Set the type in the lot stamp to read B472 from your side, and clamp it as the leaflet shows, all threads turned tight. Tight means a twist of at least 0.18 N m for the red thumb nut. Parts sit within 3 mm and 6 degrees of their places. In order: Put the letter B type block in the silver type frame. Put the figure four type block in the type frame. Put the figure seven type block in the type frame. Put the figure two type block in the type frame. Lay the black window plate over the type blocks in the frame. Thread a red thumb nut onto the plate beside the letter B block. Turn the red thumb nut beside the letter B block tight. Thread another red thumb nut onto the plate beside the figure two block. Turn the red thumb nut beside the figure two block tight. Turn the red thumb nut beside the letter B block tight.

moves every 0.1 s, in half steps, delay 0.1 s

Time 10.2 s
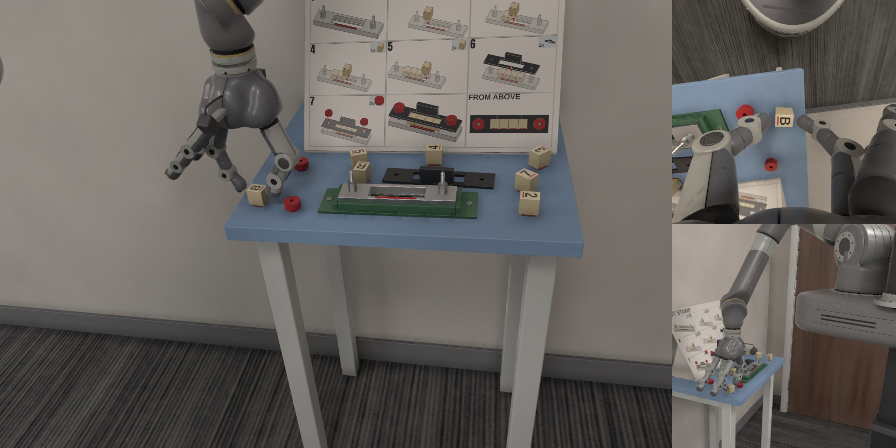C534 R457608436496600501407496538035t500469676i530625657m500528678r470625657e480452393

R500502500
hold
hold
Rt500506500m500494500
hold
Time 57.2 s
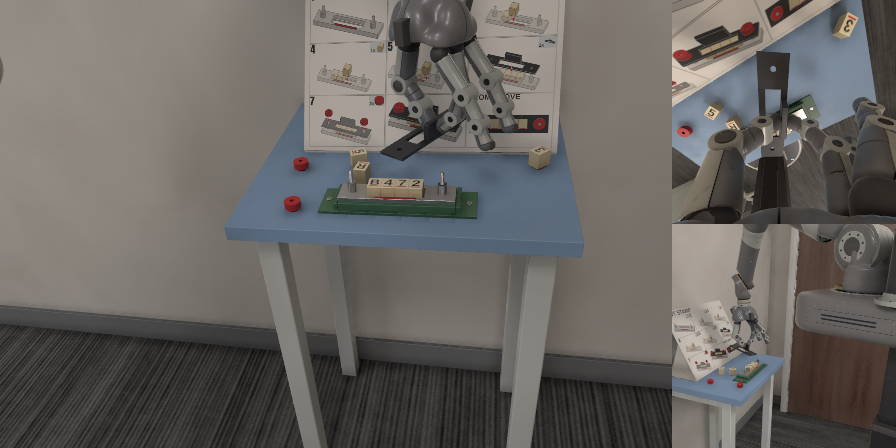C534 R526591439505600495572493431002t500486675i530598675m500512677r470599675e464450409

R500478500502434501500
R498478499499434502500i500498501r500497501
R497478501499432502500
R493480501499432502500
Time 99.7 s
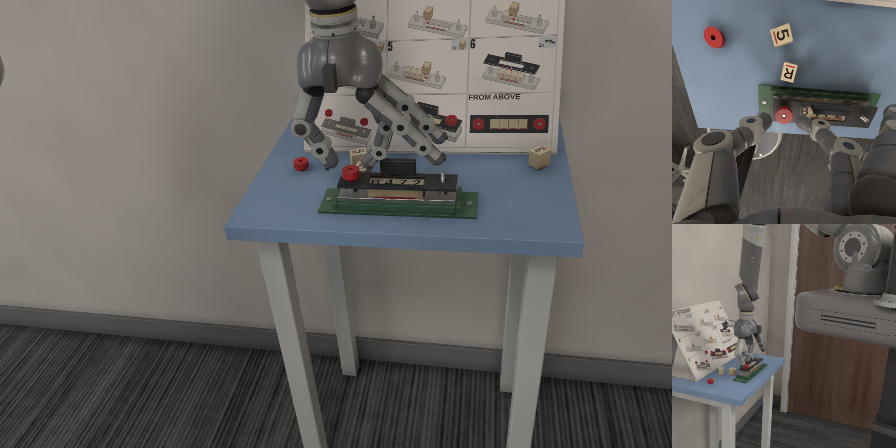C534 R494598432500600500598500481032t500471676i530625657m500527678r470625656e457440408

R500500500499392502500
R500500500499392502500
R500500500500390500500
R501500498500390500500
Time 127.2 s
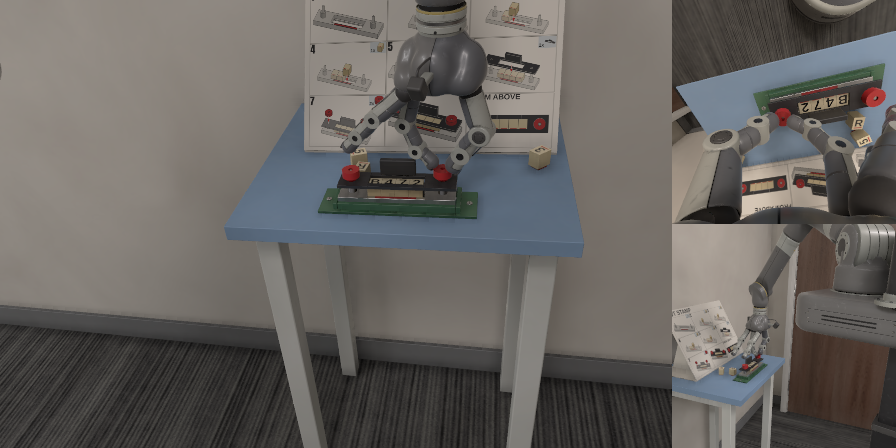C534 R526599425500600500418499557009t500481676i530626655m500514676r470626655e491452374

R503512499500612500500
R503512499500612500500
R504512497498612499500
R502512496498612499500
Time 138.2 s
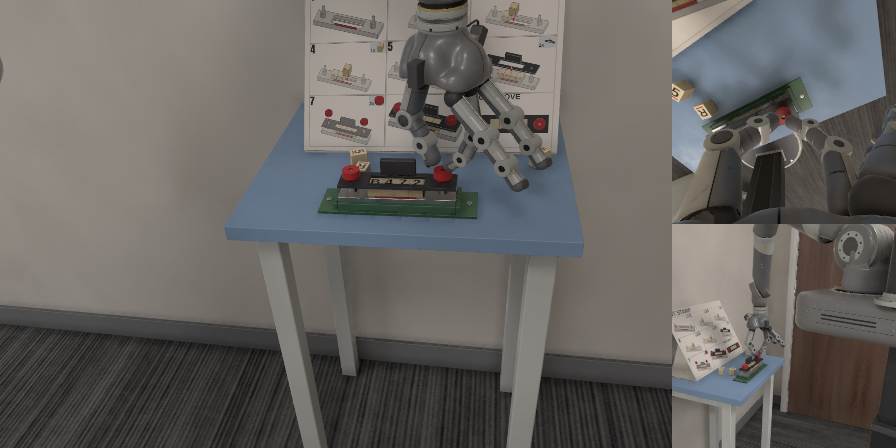C534 R526598425501600500581499441007t500481676i530626655m500511676r470626655e469451405

R500500500499392502500
R498500499500392500500
R498500499502390501500
R500500500502390501500
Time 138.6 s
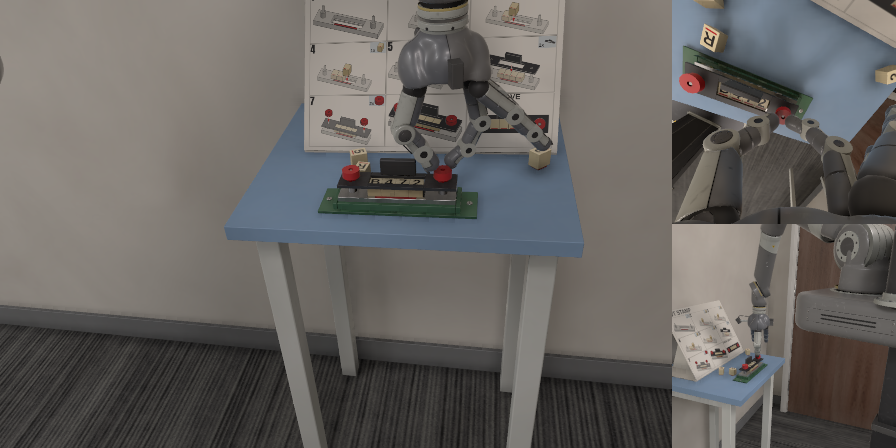C534 R526598425500600500598500522007t500481676i530626655m500511676r470626655e476449397

R500500500500392500500
R498500499500392500500
R498500499499390502500
R501500498499392502500
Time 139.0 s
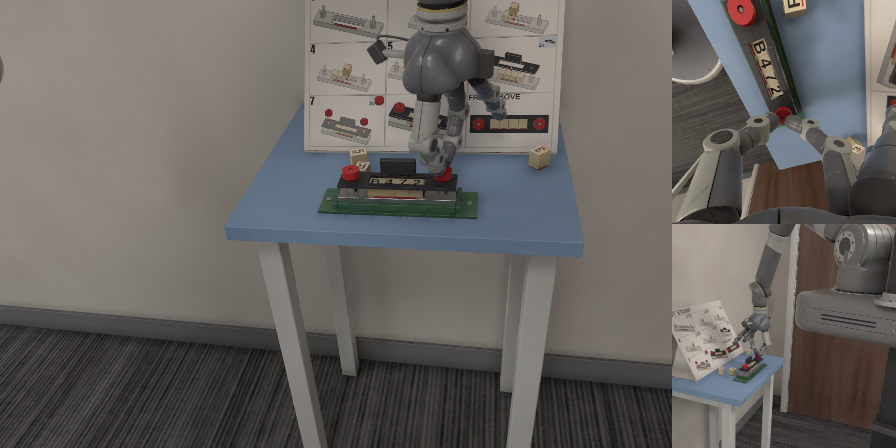C534 R526598425500600501547499588007t500481676i530626655m500511676r470626655e482448388

R503500499500392500500
R500500500500392500500
R498500499500390500500
R500500500500390500500
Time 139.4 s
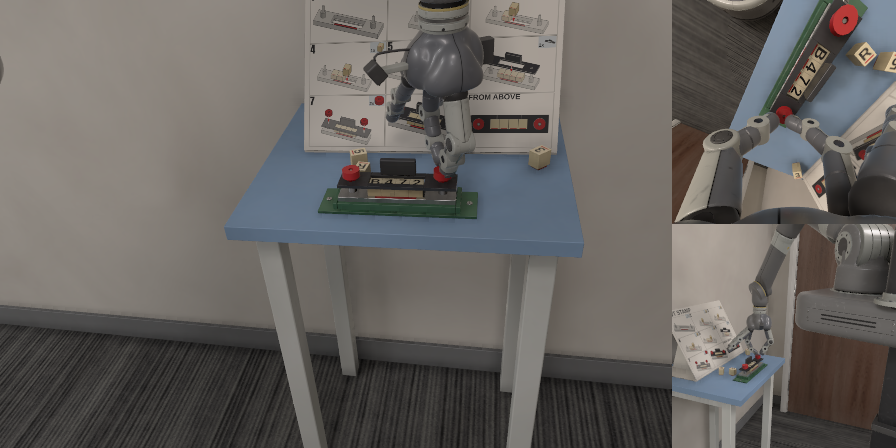C534 R526598425500600500466500594007t500481676i530626655m500511676r470626655e487450381

R500502500500392500500
R500502500500392500500
R500502500500392500500
R500502500500398500500
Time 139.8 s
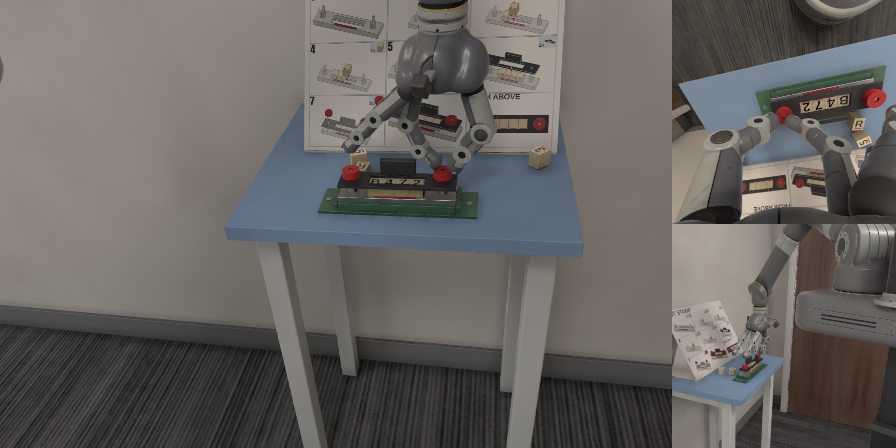C534 R526598425500600500407500536007t500481676i530626655m500511676r470626655e491452374

R500502500500432500500
R500502500500474500500
hold
hold
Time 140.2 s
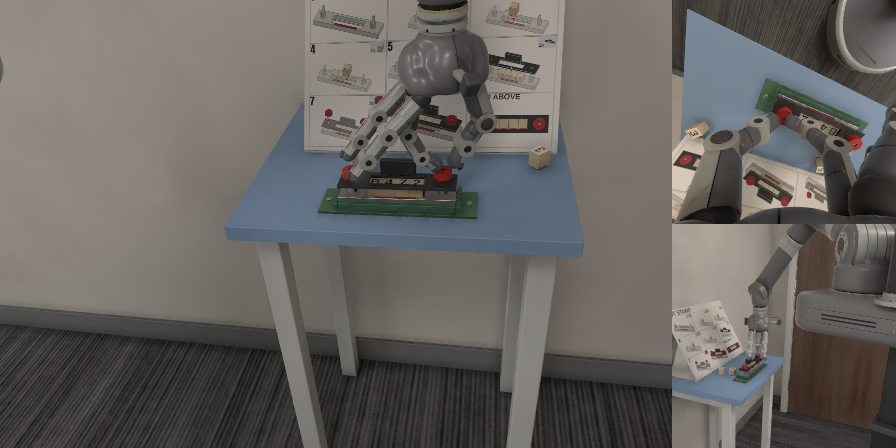C534 R526599425500600500401500485006t500481676i530626655m500511676r470626655e493454370

R500508500
R500514500500508500500
R502514501500546500500
R502514501500586500500m500501501
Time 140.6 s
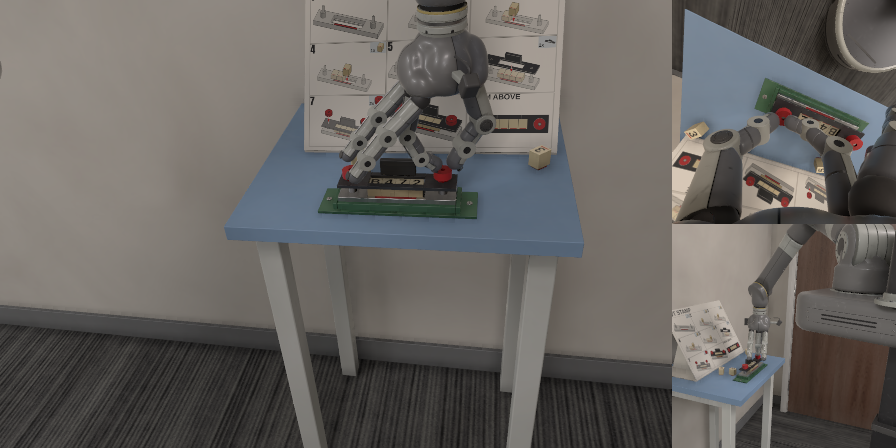C534 R526599425500600500401500486006t500481676i530626655m500511675r470626655e493454370

R502512501500606500500
R502512501500612500500
R503512499500612500500t500499501
R501512498498612499500
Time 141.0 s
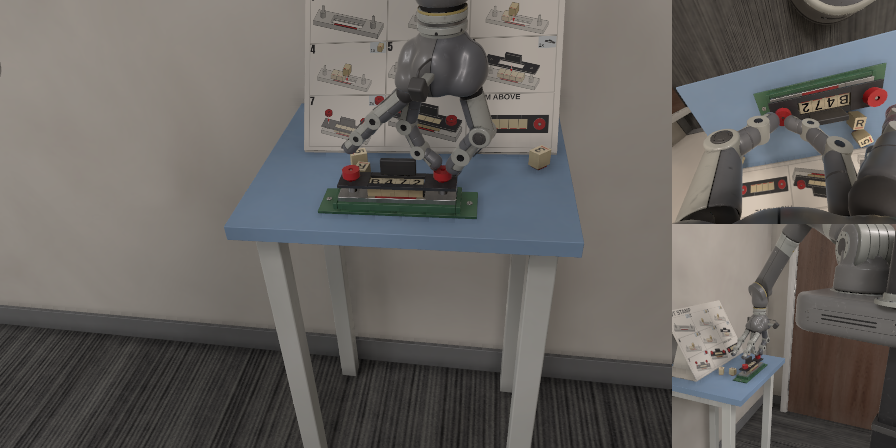C534 R526599425500600500412500548005t500481676i530626655m500510674r470626655e490452376

R501512498498612499500
R501512498500612500500t500500501
R502512496500612500500
R499512497498612499500
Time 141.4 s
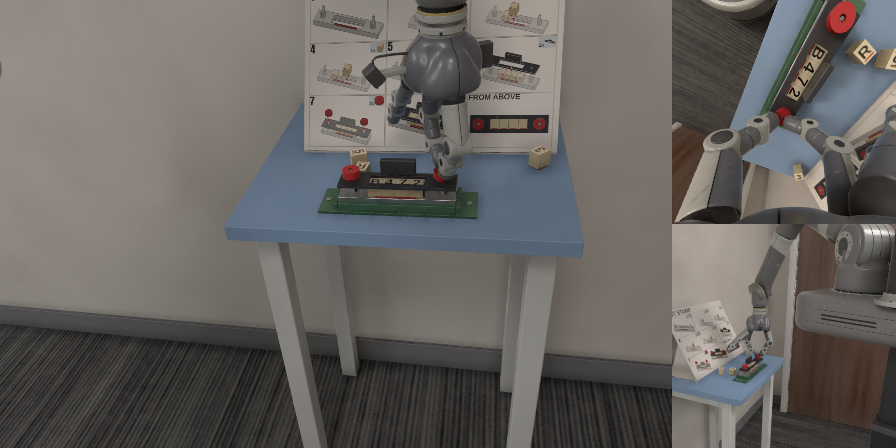C534 R526599425500600500478500598005t500481676i530626655m500509674r470626655e486450383

R499512497498612499500
R499512497500612500500
R499512497500614500500t500500499
R499512497499612502500e479510532
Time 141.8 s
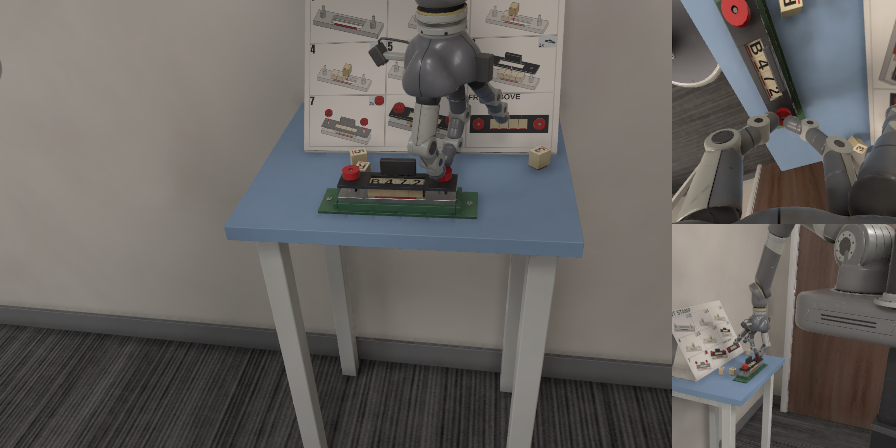C534 R526599425500600500567499574005t500481676i530626655m500510674r470626655e480449391

R498512499499612502500t500500498e479512532
R496512498500612500500
R496512498500612500500
R496512500499612502500t500501500
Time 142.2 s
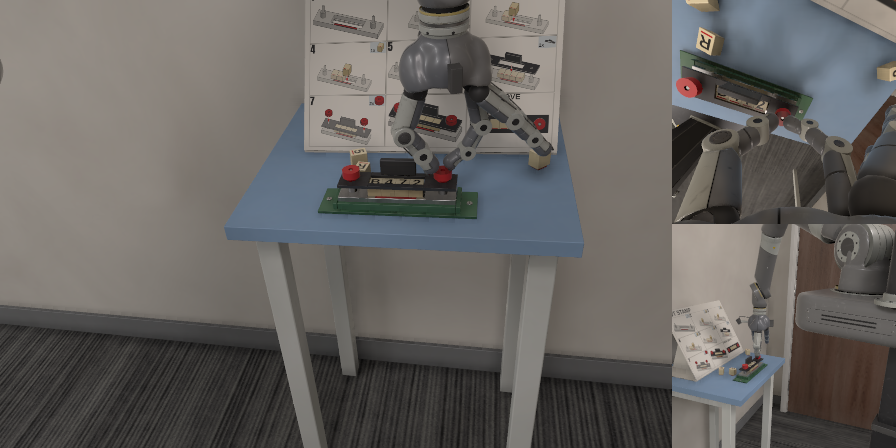C534 R527599425500600501600500497005t500481675i530626655m500509674r470626655e475450398

R496512500499612502500
R496512500500612500500
R497512501500612500500
R496512503499612502500
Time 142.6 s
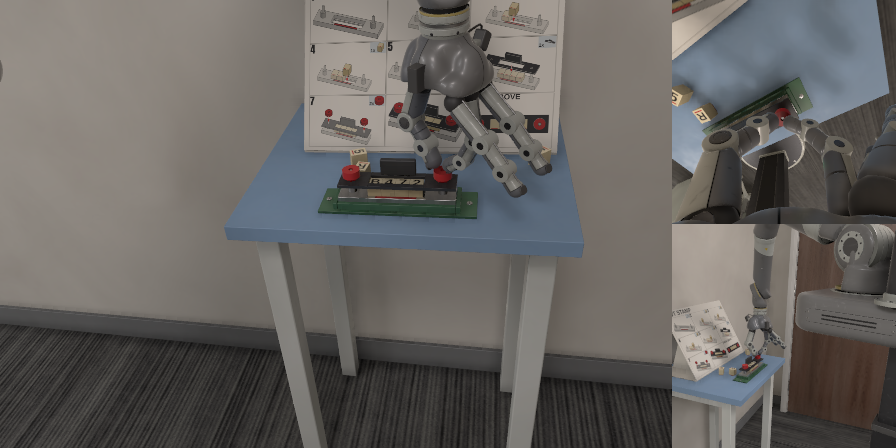C534 R527599425500600501564500423005t500481675i530626655m500509674r470626655e468452406

R496512503499612502500
R498512504500612500500
R499512502500612500500
R499512502500612500500
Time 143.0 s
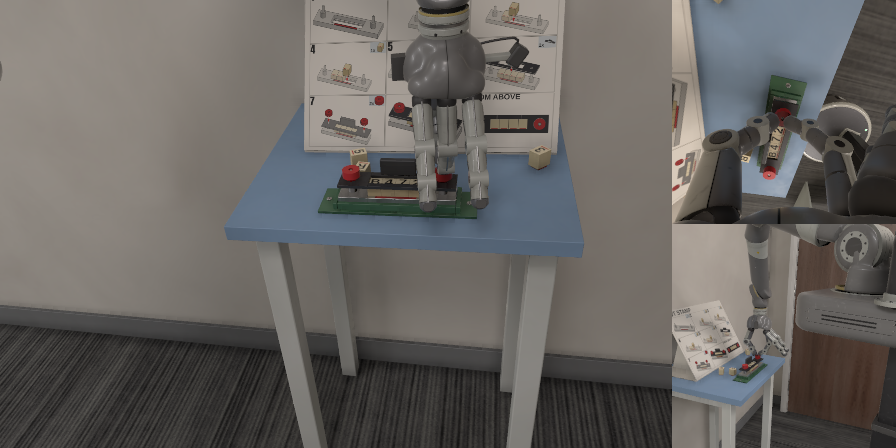C534 R526599425500600500495500400005t500481675i530626655m500510674r470626655e461457415

R496512503500612500500
R496512503500608500500
R498510504500570500500
R498510504500526500500
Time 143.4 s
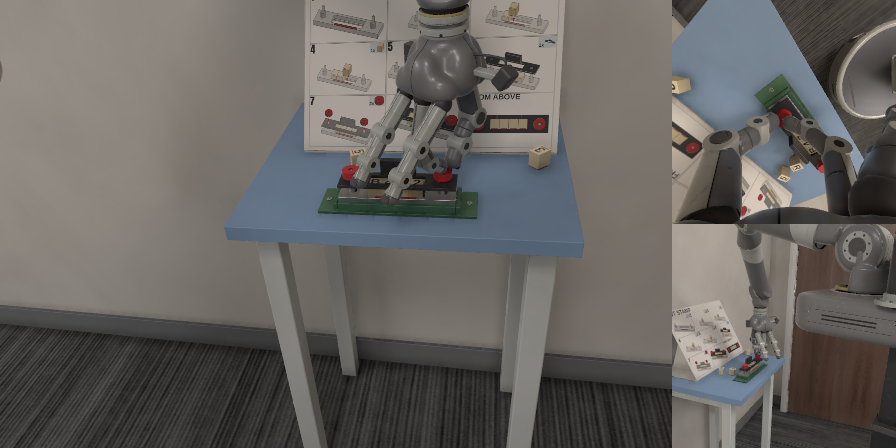C534 R527600424500600500416500446004t500481675i530626655m500509673r470626655e453464422

hold
Rt500499501
Rt500499502
R498502504t500500502
R498494504502494501500t500501502
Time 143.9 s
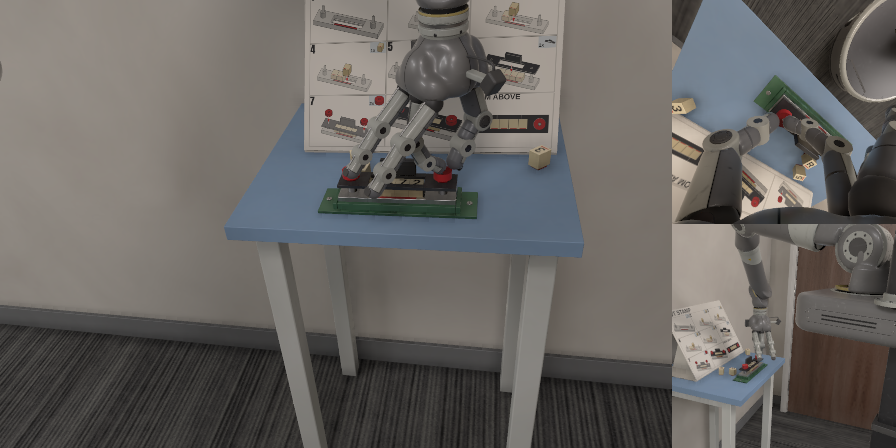C534 R527600424500600500410500456004t500481675i530626655m500509674r470626655e452465422

R497492501500458500500e513476487
R498496499500414500500t500501500
R502498501500394500500t500500498
R502500501500390500500
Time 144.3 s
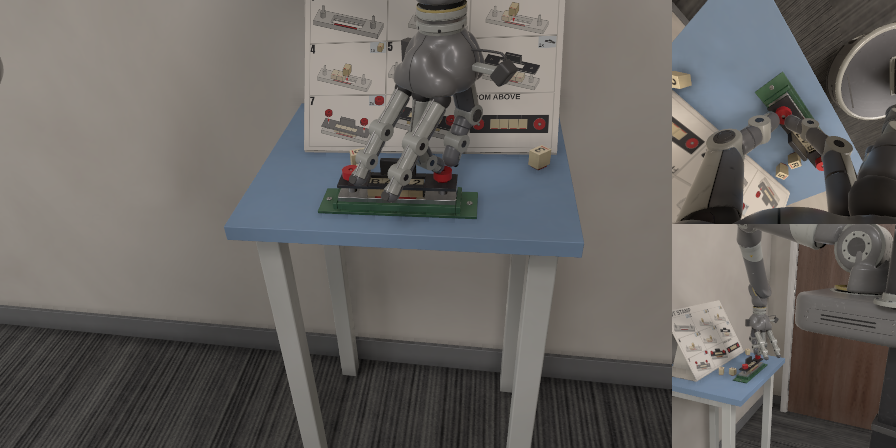C534 R526598425500600500423500436006t500482677i530626655m500511676r470626655e455461420

R500498500500390500500t500499499
R500498500500390500500
R500500500499390502500
R500500500499390502500
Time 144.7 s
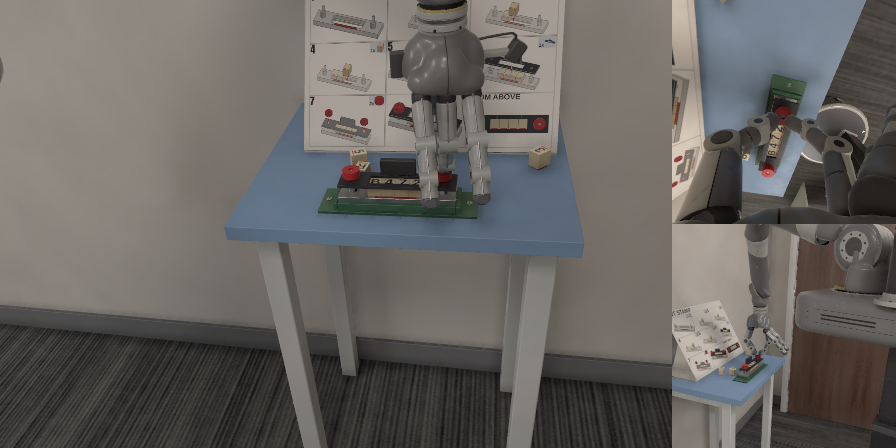C534 R526598425501600500508500400006t500481676i530626655m500511676r470626655e462455413

R500500500502392501500
R500500500502392501500
R500500500500390500500
R499498502500390500500
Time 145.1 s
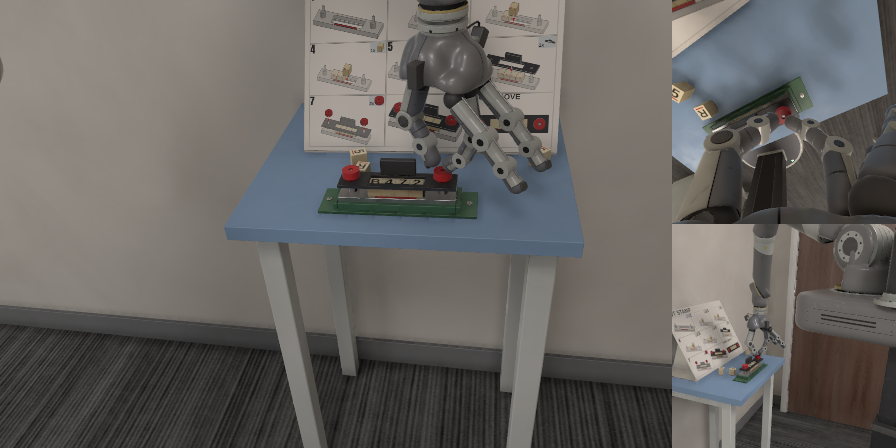C534 R526598425500600500573500432006t500481676i530626655m500511676r470626655e469451405

R498500499500392500500
R499500497499392502500
R500500500499390502500
R502500501500390500500
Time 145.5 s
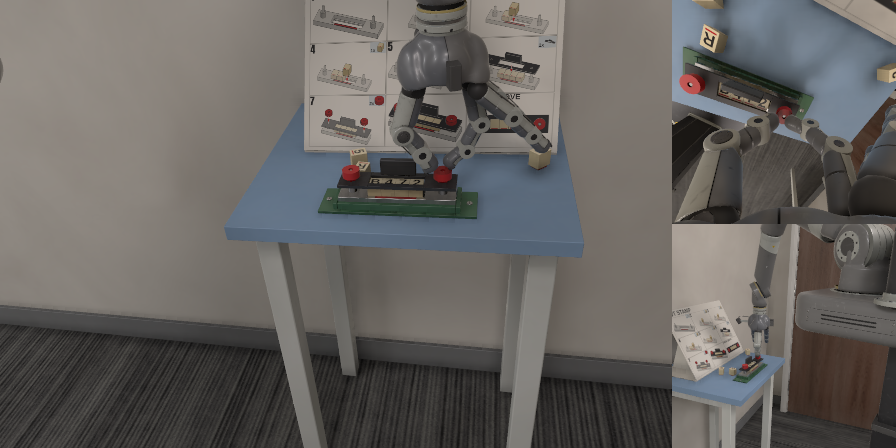C534 R526598425500600500598500521006t500481676i530626655m500511676r470626655e476449397

R500500500500390500500
R498500499500392500500
R500500500500392500500
R500500500499392502500
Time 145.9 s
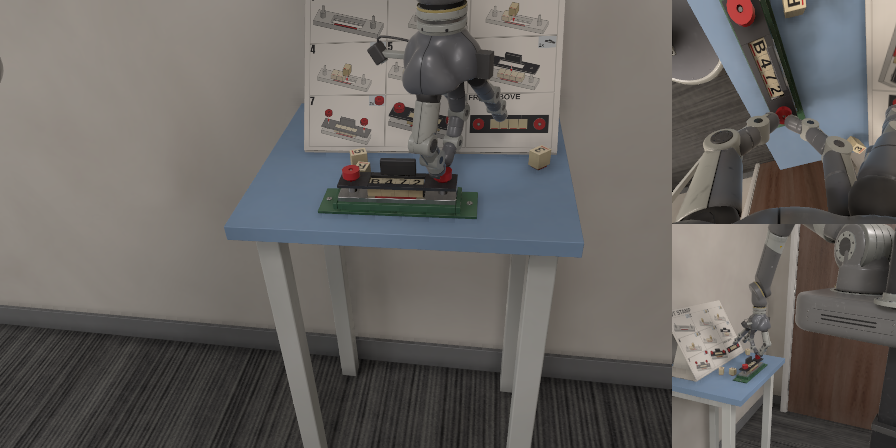C534 R526598425500600500548500588006t500481676i530626655m500511676r470626655e481449389

R500500500499390502500
R500500500500390500500
R498500499500392500500
R498500499500392500500
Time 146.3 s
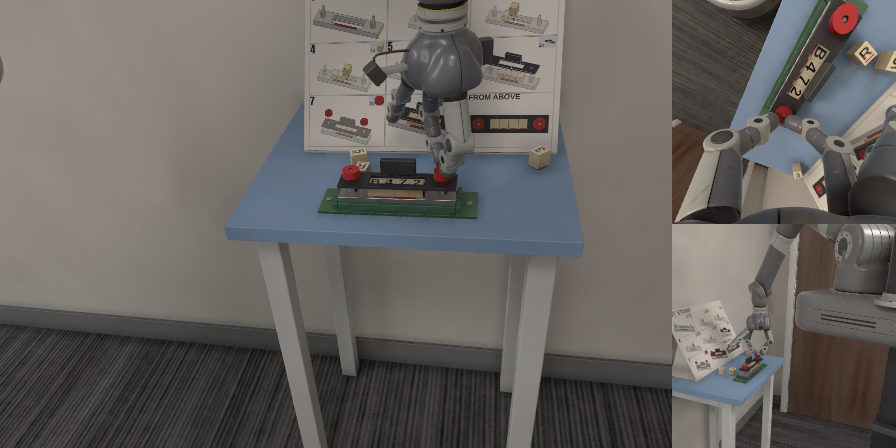C534 R526598425500600500466500594006t500481676i530626655m500511676r470626655e486450381

R501502498500390500500
R501502498499390502500
R500502500499392502500
R500502500500398500500
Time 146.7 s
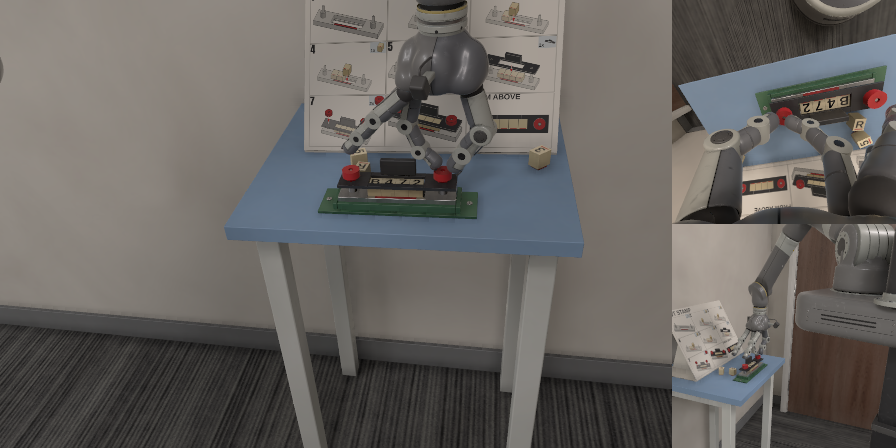C534 R526598425500600500407500536006t500481676i530626655m500511676r470626655e491452374

R500504500502432501500
hold
R500500500500498500500
hold
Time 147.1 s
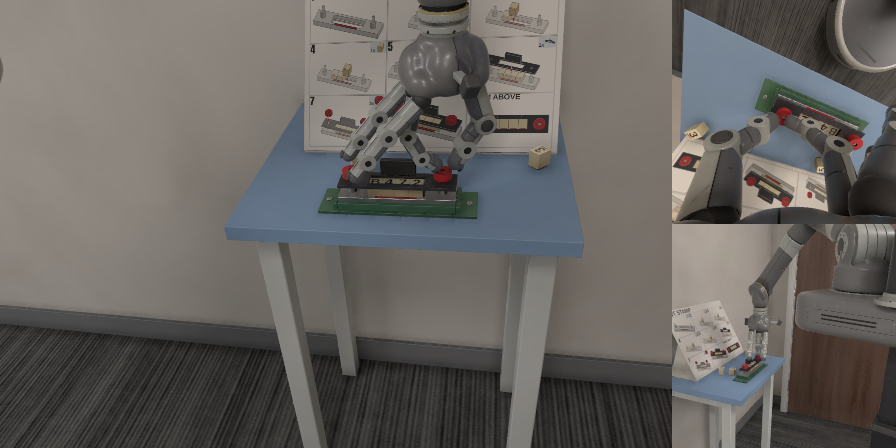C534 R526599425500600500401500486006t500481676i530626655m500511676r470626655e494454370

hold
R500506500
R502514501500502500500
R502516501500536500500
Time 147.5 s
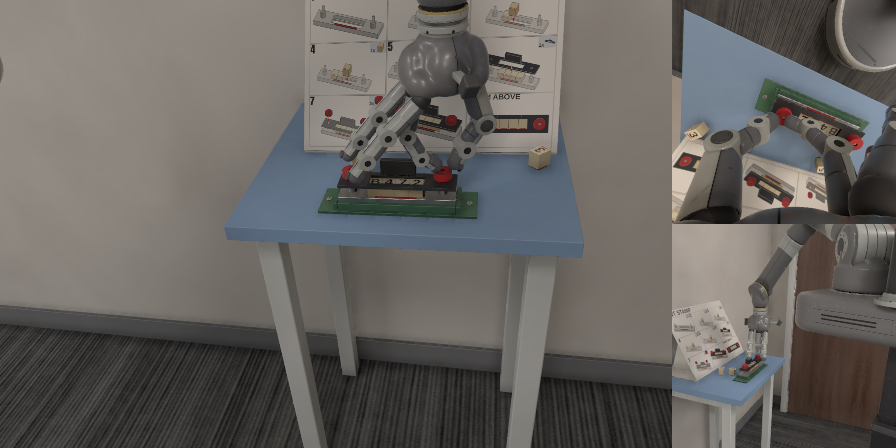C534 R526599425500600500401500486006t500481676i530626655m500511675r470626655e493454370

R502514501500580500500
R502514501500602500500
R502514501498610499500
R503514499498612499500
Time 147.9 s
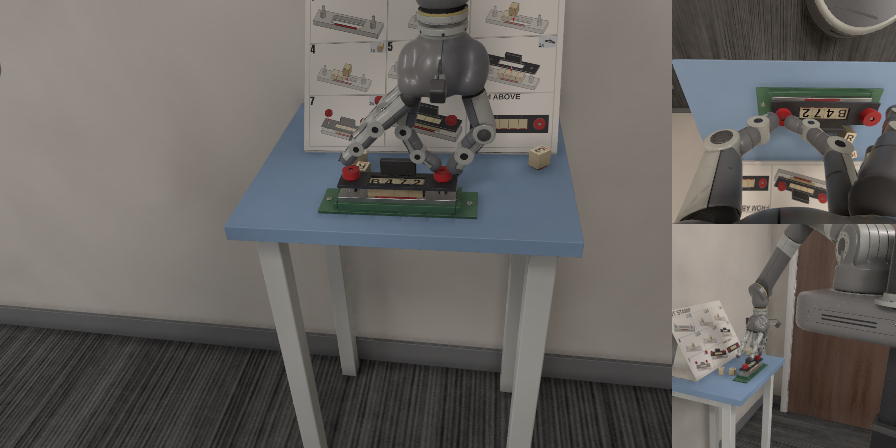C534 R526599425499600500406499535006t500481676i530626655m500511674r470626655e492453374

R503514499500612500500t500501500
R503514499500612500500e485500530
R501514498498612499500e482500531
R501512498498612499500e480500535
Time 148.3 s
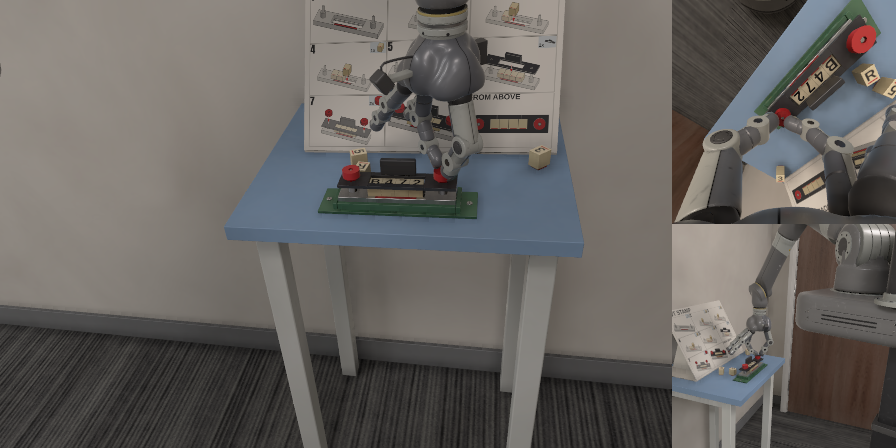C534 R526600425499600501465499594006t500481676i530626655m500510674r470626655e488451381

R502512496500612500500e478502538
R502514496500612500500e478504538
R499514497498610499500
R499514497497610501500
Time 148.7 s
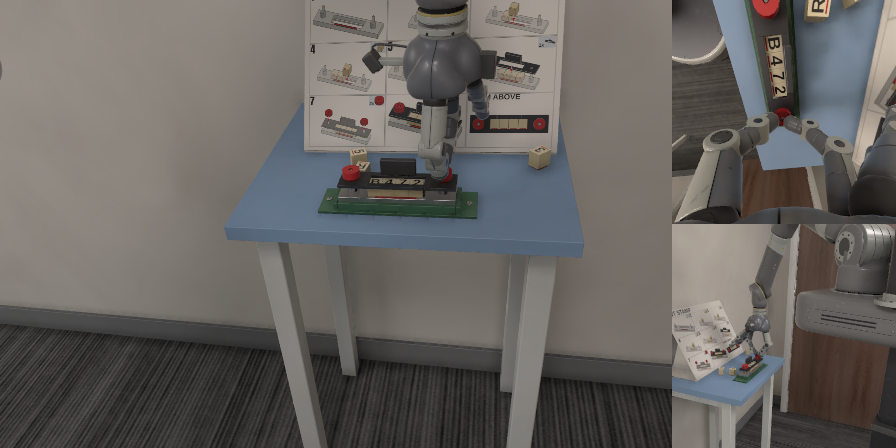C534 R526600425500600501547499588005t500481676i530626655m500510674r470626655e483450388

R499514497499612502500
R497514496500612500500
R496514498500612500500
R496514498499612502500
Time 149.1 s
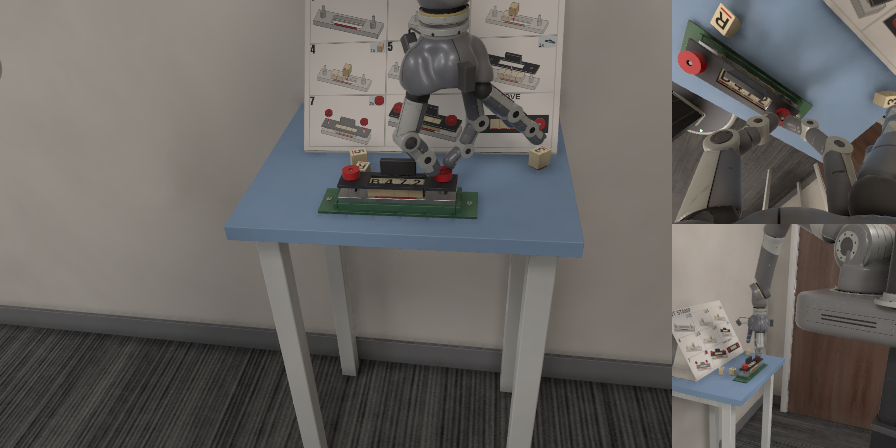C534 R527600425500600500597500523005t500481676i530626655m500509674r470626655e477450396

R496514498499612502500
R496514500500612500500
R496514500500610500500
R497514501499610502500
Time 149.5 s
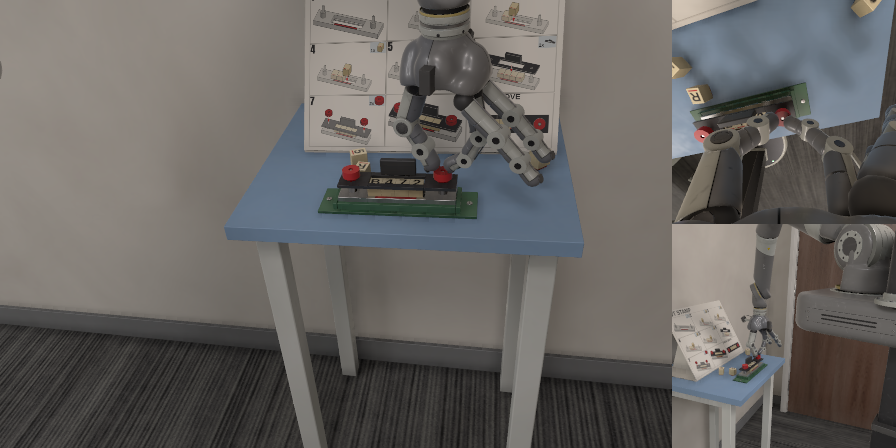C534 R527600425500600501581500442006t500481676i530626655m500510674r470626655e471452404

R497514501499612502500
R496514503500612500500
R496514503500612500500
R499514502499612502500
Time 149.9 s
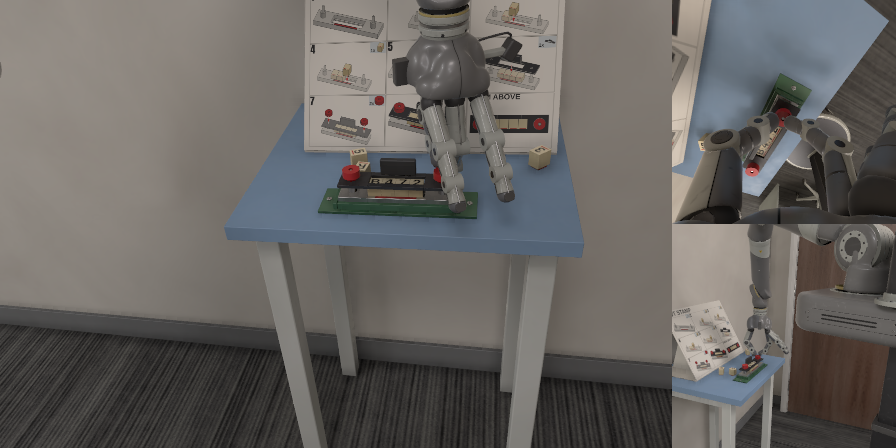C534 R527600425500600500510500401006t500481676i530626655m500510674r470626655e463456412

R499514502499610502500
R499514502500612500500t500499500
R499514502500610500500
R498514504500578500500
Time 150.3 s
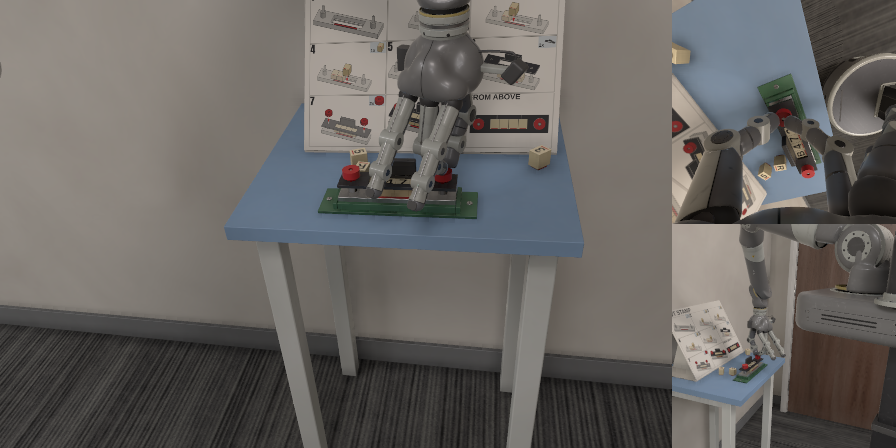C534 R526600425500600500432500427005t500481676i530626655m500510674r470626655e456462420

R498514504500532500500
hold
hold
R499502502500500500500m500501501
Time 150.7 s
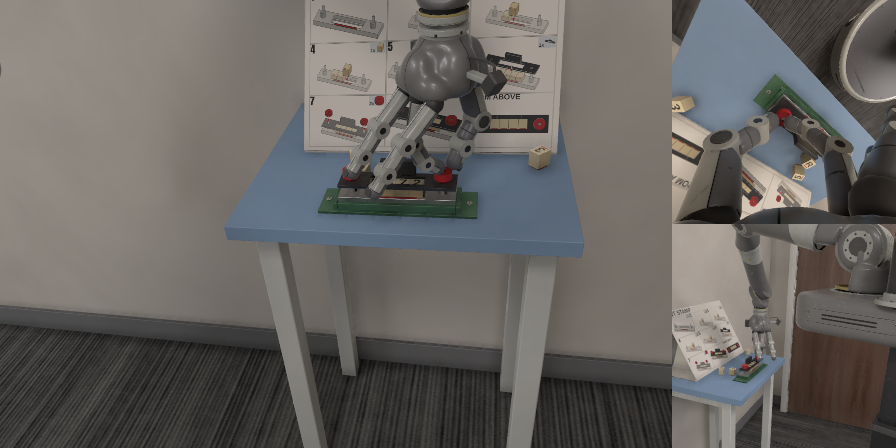C534 R526600424500600500411500454006t500481676i530626655m500510674r470626655e453465422

R499494502500492500500m500500501
R499494502500452500500t500499500m500501500
R500496500500410500500t500493500m500508501
R503498499500390500500t500491500i500499501m500512502r500499501e538464465
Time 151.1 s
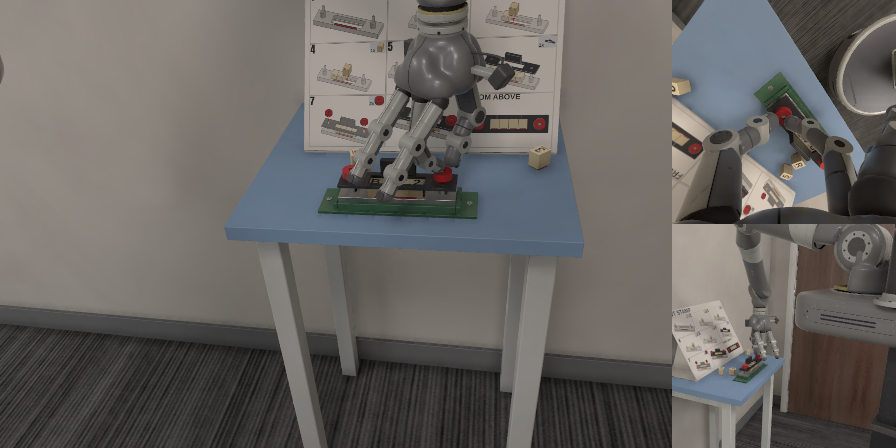C534 R526599425500600500426500433007t500480676i530626655m500511675r470626655e453463421

R503500499500386500500m500512503
R500498500502388501500m500509502
R499498502502388501500i500499501r500499501
R500498500500388500500m500503501
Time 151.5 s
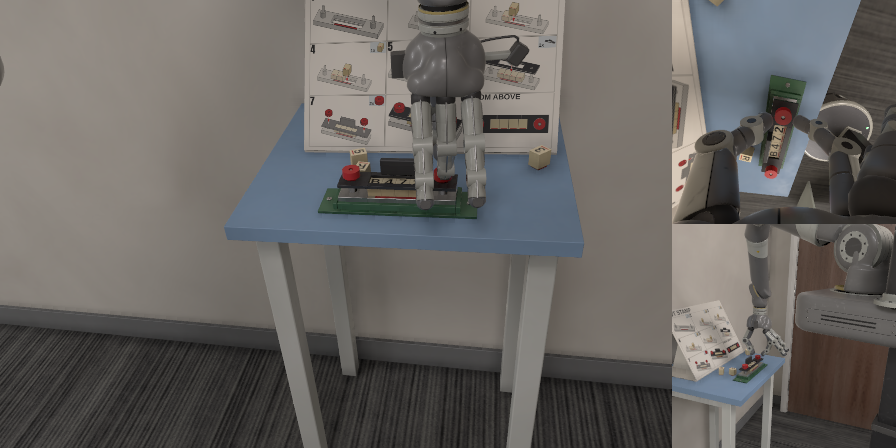C534 R526599425500600500492500400027t500473676i530626656m500523677r470625656e462456414

R500500500500388500500
R499500502500388500500
R500500500500388500500
R500500500500388500500
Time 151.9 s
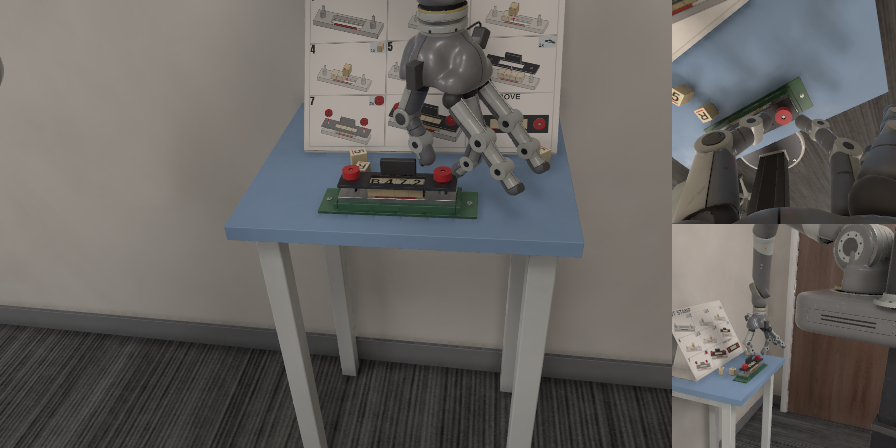C534 R526599425501600500579499438031t500472676i530625657m500526678r470625657e468452406

R500500500499388502500
R498500499499388502500
R500500500500388500500
R500500500502390501500
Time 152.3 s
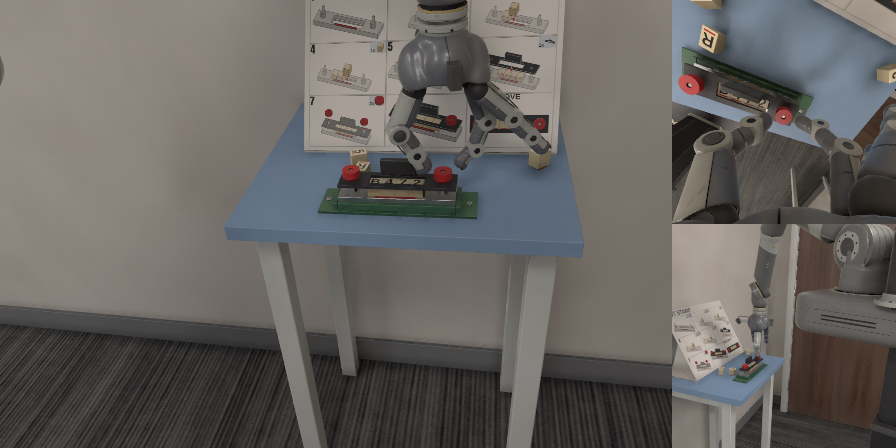C534 R526599425500600500598500521031t500472676i530625657m500526678r470625657e475449398

R500500500499390502500
R501500498500388500500
R498500499500388500500
R498500499500388500500
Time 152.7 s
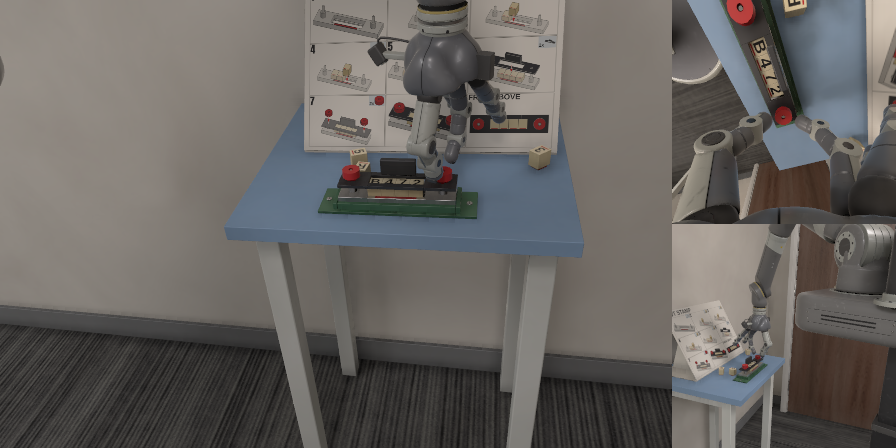C534 R526599425500600500547500588031t500472676i530625657m500526678r470625657e481449390

R500502500499388502500
R501506498499388502500
R500512500500396500500
R498518499500436500500
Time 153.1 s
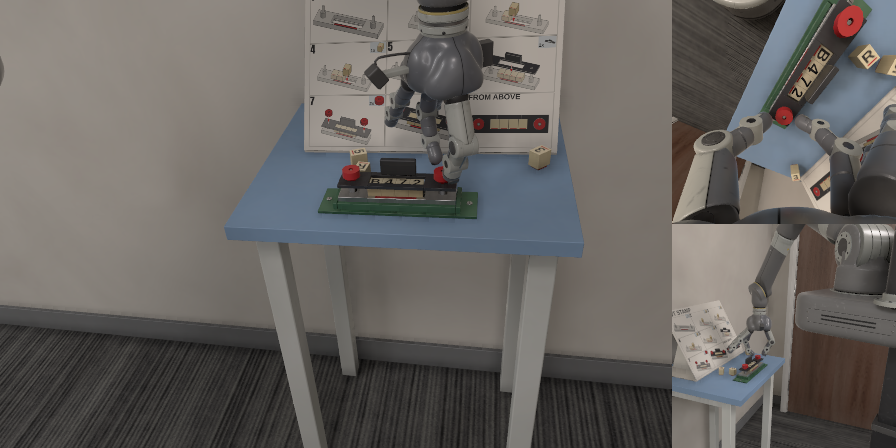C534 R526599425500600500463500593031t500472676i530625657m500526678r470625657e487451382

R500518500
R500512500
hold
Rm500501500
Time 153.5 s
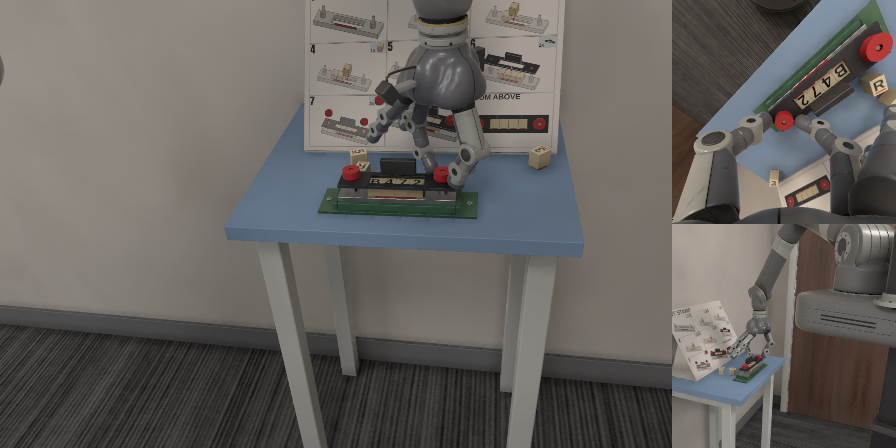C534 R526602425500600500447500585030t500472676i530625657m500525678r470625657e489454380

hold
Rt500504500m500496500
R499500502t500505500m500495500
R501498503
Rt500505500m500495500
